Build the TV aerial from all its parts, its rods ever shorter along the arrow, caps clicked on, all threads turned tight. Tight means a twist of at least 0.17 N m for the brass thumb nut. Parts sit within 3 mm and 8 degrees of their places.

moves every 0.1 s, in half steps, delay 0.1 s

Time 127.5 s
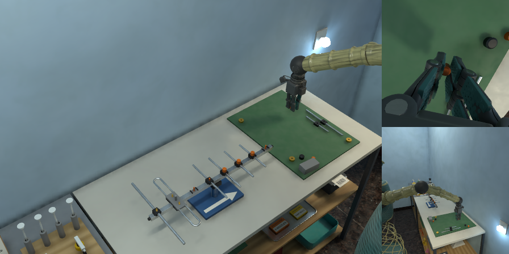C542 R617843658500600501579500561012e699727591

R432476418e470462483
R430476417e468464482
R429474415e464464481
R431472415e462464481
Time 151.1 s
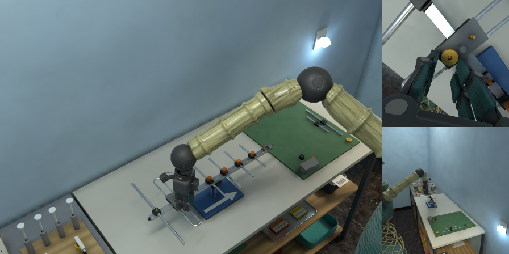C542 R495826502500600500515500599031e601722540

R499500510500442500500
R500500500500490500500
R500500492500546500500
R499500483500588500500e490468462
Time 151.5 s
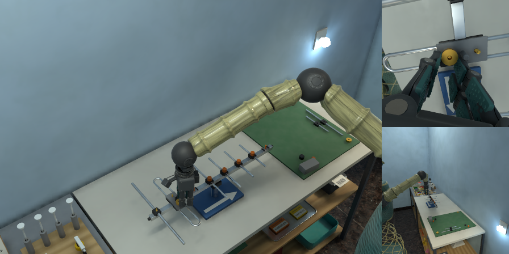C542 R496826503500600500487500599024e601723540

R495500480500606500500e488466455
R491500481500608500500e486464448
R489500482500608500500e483466443
R486500485500610500500e482470439
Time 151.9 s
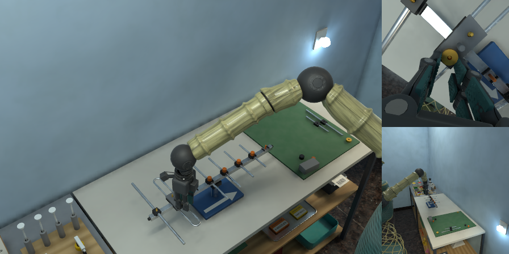C542 R494826499500600500561500579024e598715530

R482500489500612500500e481474436
R479500492502614501500e482478434
R478500496502614501500e480482432
R479498500500614500500e482486434
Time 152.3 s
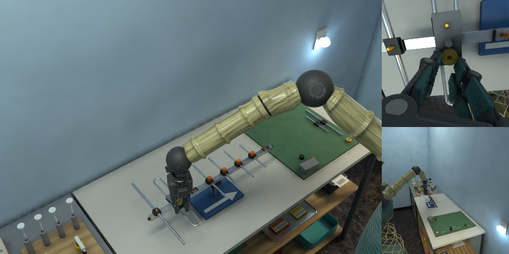C542 R490827497500600500600500504024e594711516

R485498502500586500500e487490452
R494498500502538501500
hold
hold
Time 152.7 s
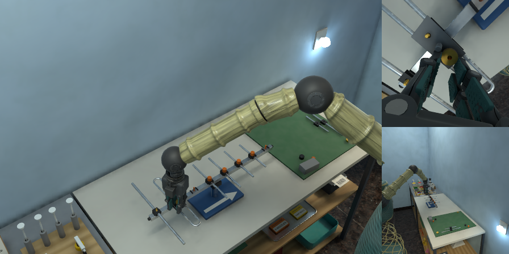C542 R488827498500600500590500455024e592709509

R501498498500500500510
R501498496500492500507
R509500496500450500500
R518500497500406500500e515510554
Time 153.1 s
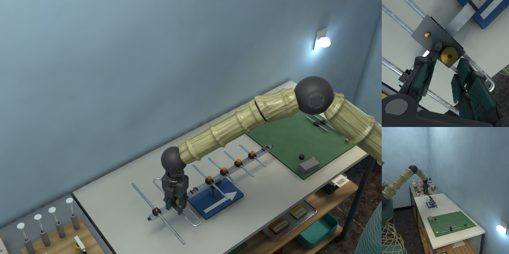C542 R488826497500600500593500462031e593710511

R523500500500386500500e520516568
R521500506500384500500e520520568
R521500508500388500500e518524566
R518500511500390500500e519526564
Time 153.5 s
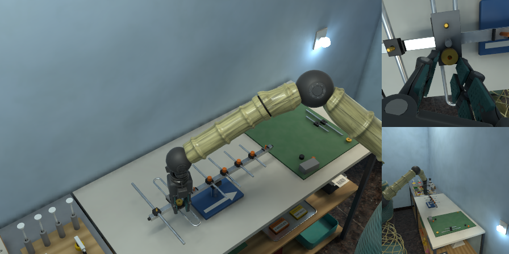C542 R493826498500600500589500545031e597714526

R514502515500392500500e516532561
R511500518501392498500e513536556
R507500519501394498500e513536550
R503500520500394500500e510536545
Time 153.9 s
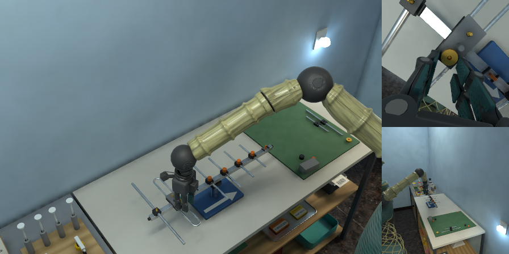C542 R495826501500600500527500596031e601721538

R500500515498418499483e507530533
R500502508500460500500e502516515
R501500498500514500500e497496495
R500500487500568500500
